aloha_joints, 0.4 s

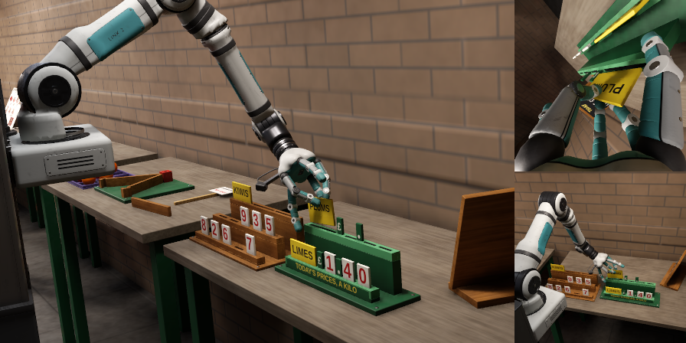R joints -7 52 101 -73 53 56, 619 -124 168, 16 -75 -64, 98 19 2, 2, tips 0 -9 145, 90 -29 145, 6 7 147, -6 7 147, -89 -29 145. Torso joints 865. Base. Camera -36 -1619 585, 32 93 -20, 94 -34 -9
[-0.123, 0.899, 1.764, -1.269, 0.928, 0.986, 0.01, 0.000, -0.009, 0.145, 0.090, -0.029, 0.145, 0.006, 0.007, 0.147, -0.006, 0.007, 0.147, -0.089, -0.029, 0.145, 0.865, 0.000, 0.000, 0.000]

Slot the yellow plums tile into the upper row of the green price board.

[-0.122, 0.900, 1.769, -1.281, 0.919, 0.994, 0.05, 0.000, 0.012, 0.131, 0.089, -0.029, 0.145, -0.008, -0.010, 0.132, 0.007, -0.010, 0.132, -0.089, -0.029, 0.145, 0.865, 0.000, 0.000, 0.000]
